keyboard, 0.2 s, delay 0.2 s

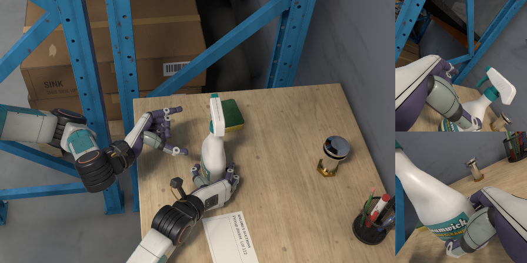R 75 1028 674, -3 34 94, 100 0 3, 69, tips 15 6 122, 21 95 122, 4 85 123, -12 88 120, -28 91 104. L -11 886 686, 97 20 12, 10 13 -99, 65, tips 15 10 122, 16 -103 119, 6 -36 87, -8 -31 78, -18 -32 71. Camera 1987, 3 79 61, 100 -3 0

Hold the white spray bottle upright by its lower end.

R> x11 thumb 0 2 0 index 0 -3 0 middle 0 -3 0 ring 0 -2 0 little 0 -1 0
